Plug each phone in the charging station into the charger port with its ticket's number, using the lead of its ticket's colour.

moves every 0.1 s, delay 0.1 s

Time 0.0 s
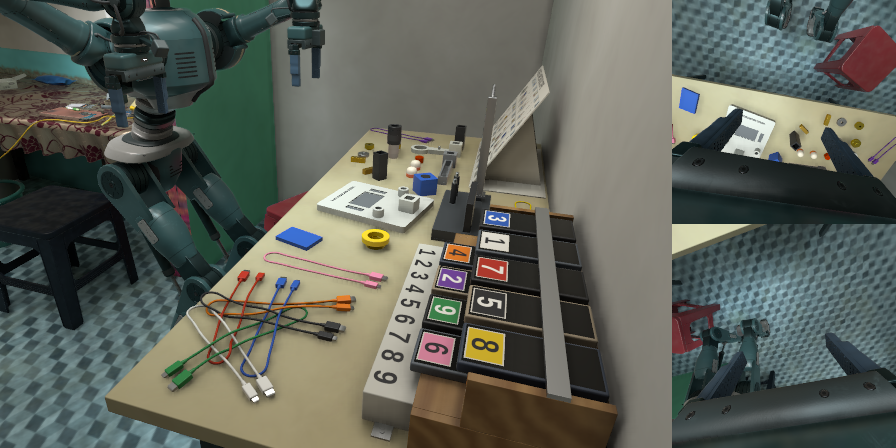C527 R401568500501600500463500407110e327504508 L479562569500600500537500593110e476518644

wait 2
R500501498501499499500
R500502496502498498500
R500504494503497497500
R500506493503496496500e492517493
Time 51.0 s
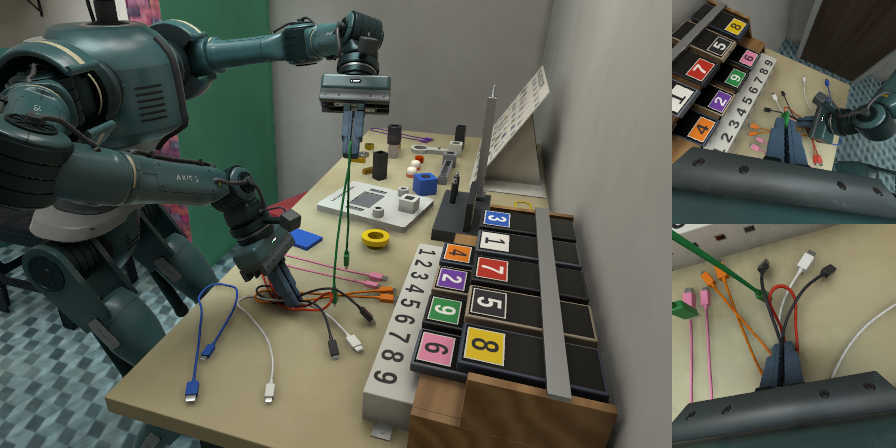C527 R482625420545588485468500405005e416547374 L503564435492576436401500513003e481536540

L502493500
hold
hold
hold
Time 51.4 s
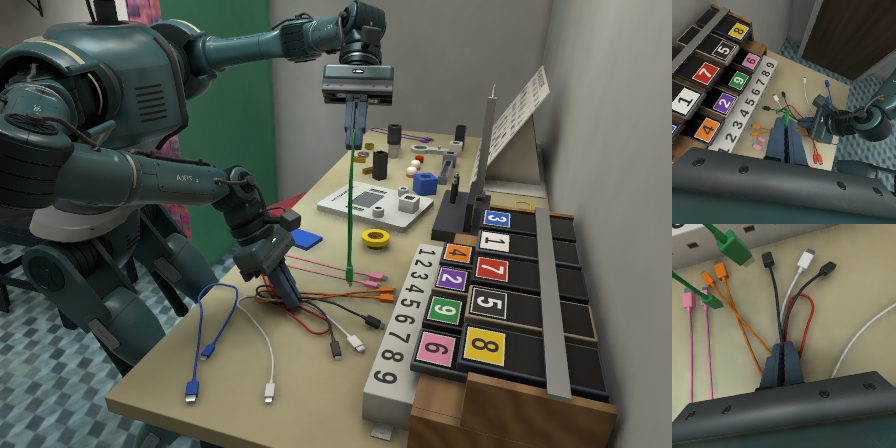C527 R482625420545588485468500405005e416547374 L504562435492577436401500513003e480534539

hold
hold
hold
hold
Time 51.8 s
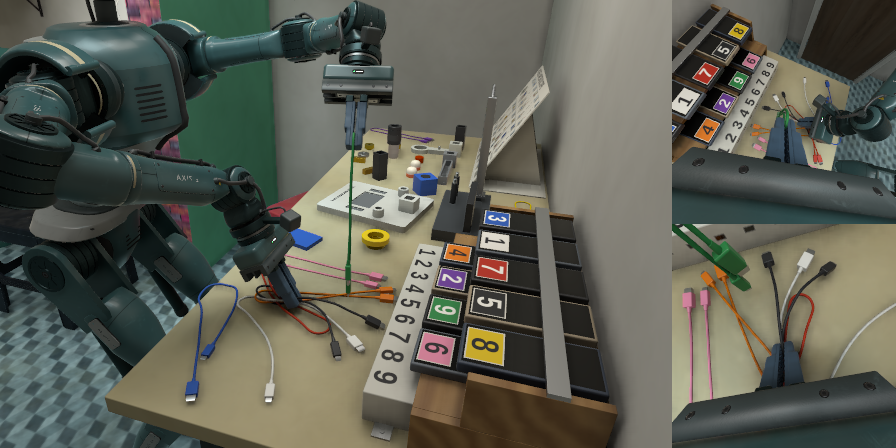C527 R482625420545588485468500405005e416547374 L504562435492576436401500513003e480534539

hold
hold
hold
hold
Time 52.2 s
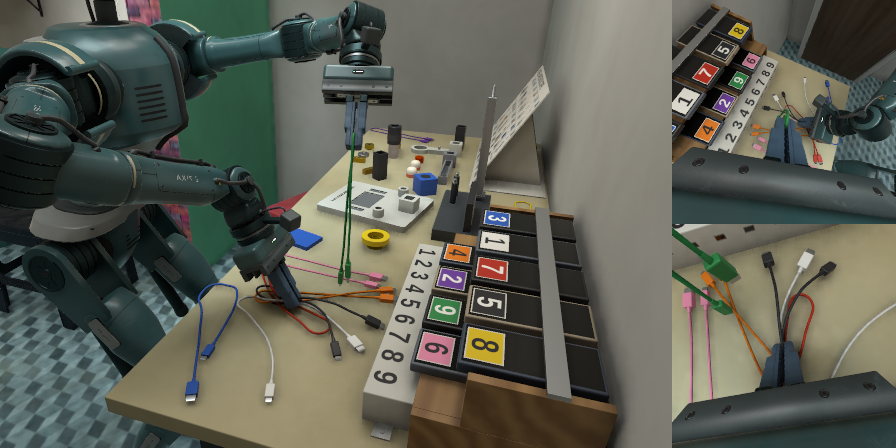C527 R482625420545588485468500405005e416547374 L504562435492576436401500513003e480534539

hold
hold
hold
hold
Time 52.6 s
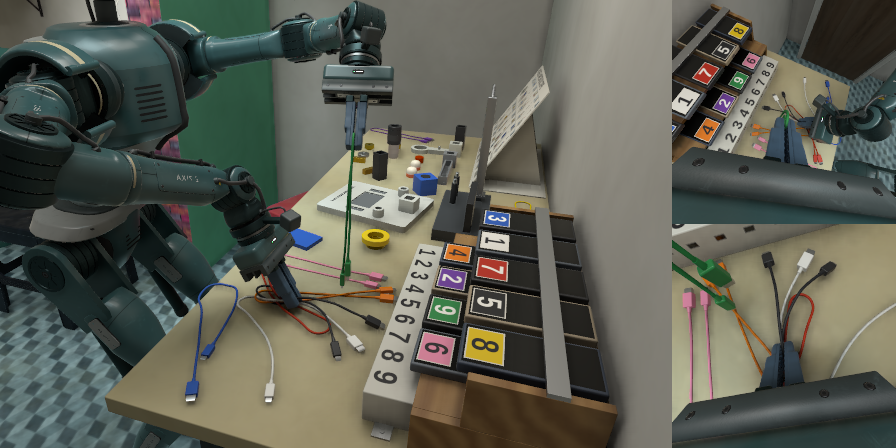C527 R482625420545588485468500405005e416547374 L504562435492576436401500513003e480534539

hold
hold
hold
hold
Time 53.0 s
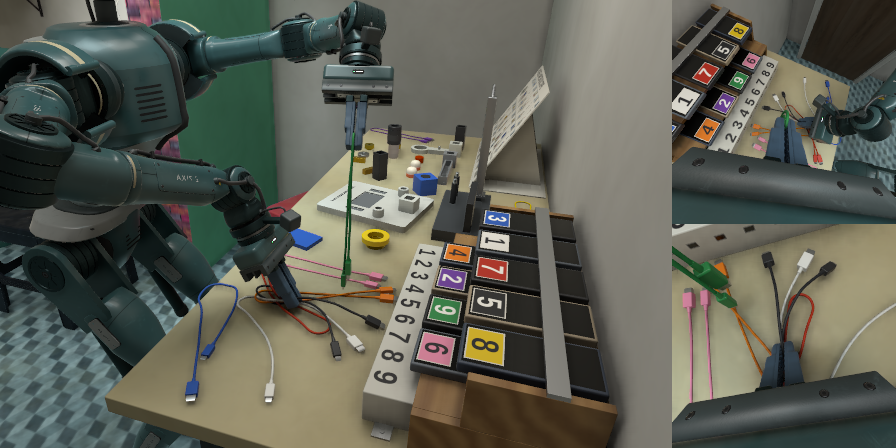C527 R482625420545588485468500405005e416547374 L504562435492576436401500513003e480534539

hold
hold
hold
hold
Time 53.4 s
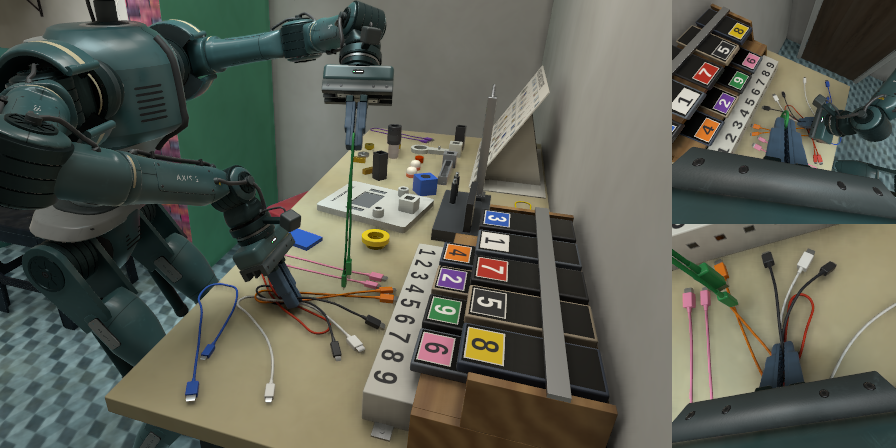C527 R482625420545588485468500405005e416547374 L504562435492576436401500513003e480534539

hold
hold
L499500501501502500500
L499500502503504500500
